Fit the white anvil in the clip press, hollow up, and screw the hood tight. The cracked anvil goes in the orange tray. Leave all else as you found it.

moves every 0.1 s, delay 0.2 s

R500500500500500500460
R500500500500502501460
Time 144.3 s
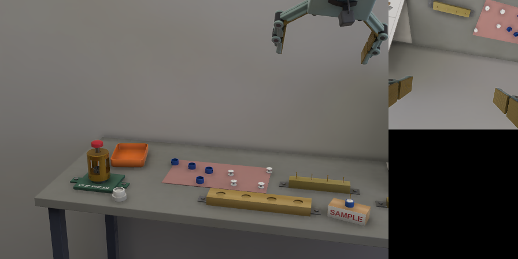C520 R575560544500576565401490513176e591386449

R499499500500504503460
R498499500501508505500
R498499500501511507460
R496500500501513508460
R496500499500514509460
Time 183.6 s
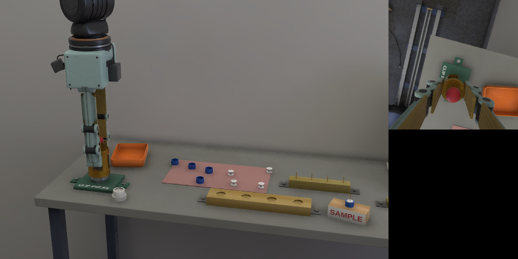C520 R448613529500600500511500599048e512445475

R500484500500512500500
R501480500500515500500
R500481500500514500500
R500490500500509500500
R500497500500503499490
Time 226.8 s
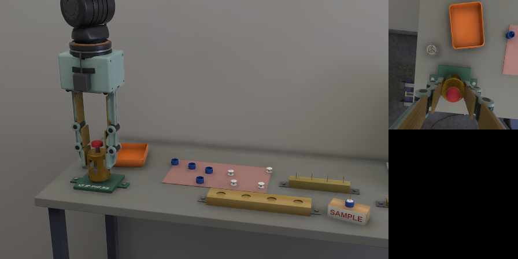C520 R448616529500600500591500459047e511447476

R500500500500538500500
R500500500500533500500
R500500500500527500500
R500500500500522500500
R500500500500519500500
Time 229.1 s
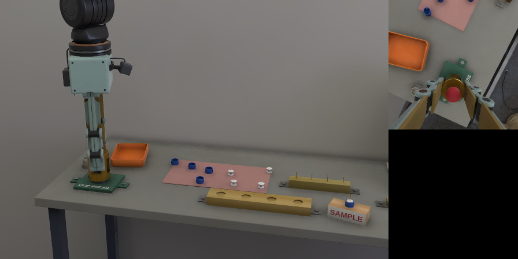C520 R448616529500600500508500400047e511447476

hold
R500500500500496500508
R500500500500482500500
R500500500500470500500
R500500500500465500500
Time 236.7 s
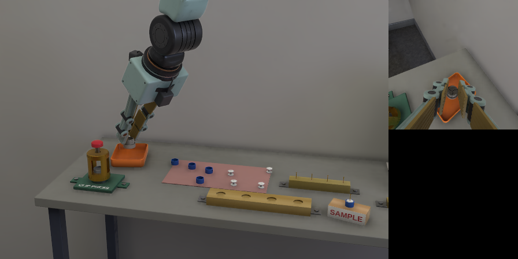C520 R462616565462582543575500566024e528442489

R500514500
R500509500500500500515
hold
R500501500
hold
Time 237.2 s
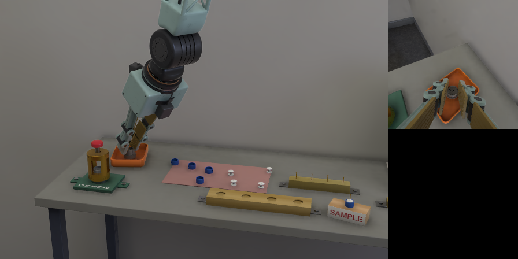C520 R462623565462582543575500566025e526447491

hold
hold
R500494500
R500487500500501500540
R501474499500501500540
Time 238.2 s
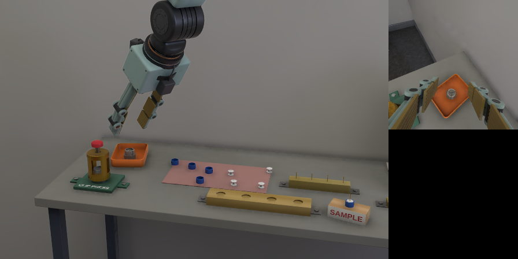C520 R465602561463582544575499566080e534430481

R513478485499499500500
R508487491
R504496496
hold
hold
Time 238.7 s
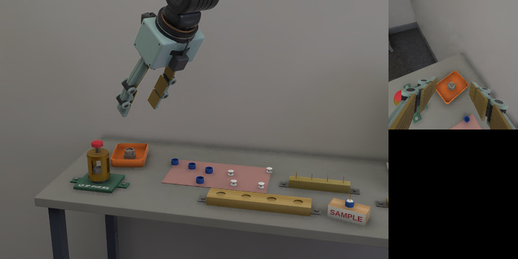C520 R471591555462582543575500566080e541419474

hold
R500500500
hold
hold
hold
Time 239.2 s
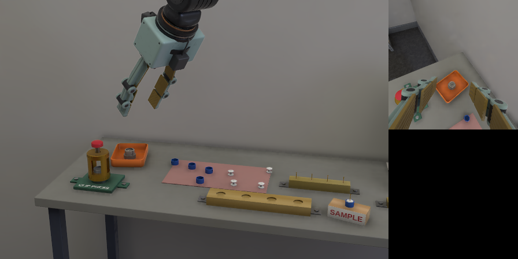C520 R471591555462582543575500566080e541419474

hold
hold
hold
hold
hold
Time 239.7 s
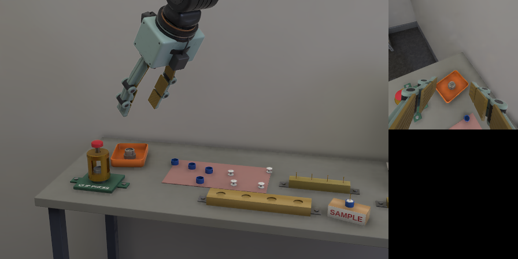C520 R471591555462582543575500566080e541419474

done
